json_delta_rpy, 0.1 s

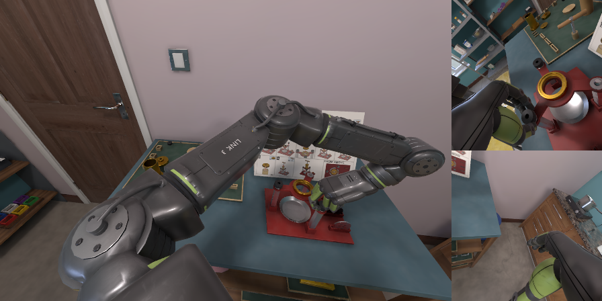R 423 -296 251, 0 0 -100, 100 0 0, 96, tips 15 -12 123, 21 106 124, 4 106 125, -13 107 122, -28 104 102. L 476 113 152, 0 0 -100, 74 -68 0, 18, tips 15 -31 124, 24 -63 125, 6 -64 125, -10 -42 56, -22 -42 51. Base. Head 51 38. Camera 78 65 574, 50 61 -62, 77 -63 0

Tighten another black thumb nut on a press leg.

{"left": {"grip": 0.24, "thumb": {"thumb_x": 0.0, "thumb_y": 2.5, "thumb_z": 0.0}, "index": {"index_x": -0.2, "index_y": -2.4, "index_z": 0.0}, "middle": {"middle_x": -0.1, "middle_y": -2.2, "middle_z": 0.1}}}
